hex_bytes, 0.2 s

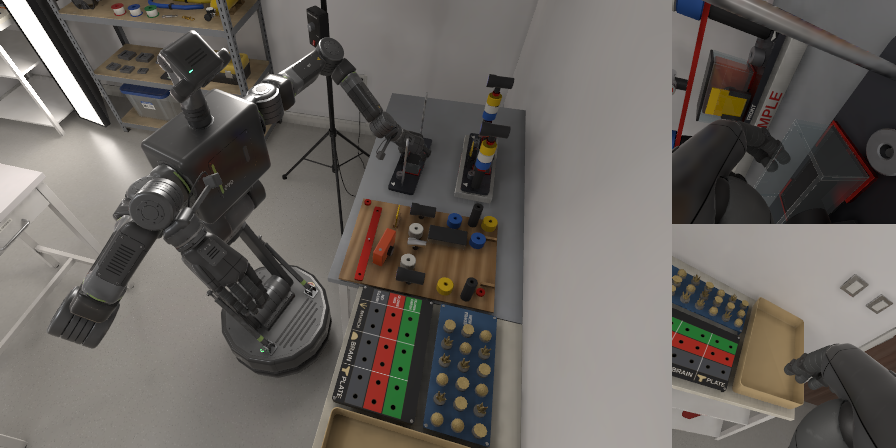R -219 677 382, 0 100 0, 84 0 -54, 96, tips 15 -12 123, 21 106 124, 4 106 125, -13 107 122, -28 104 102. L 251 1071 1156, 19 88 43, -93 2 37, 66, tips 12 -6 124, 22 -87 125, 5 -87 125, -10 -43 56, -22 -42 51. Base. Camera 1126, -4 79 61, 100 5 0

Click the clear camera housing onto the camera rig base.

8138077FE8008008000008008008008008008008008008008008008008008008007E37F17DA7FC80680276C8008008008008008008008008008008008008008008008008007FD
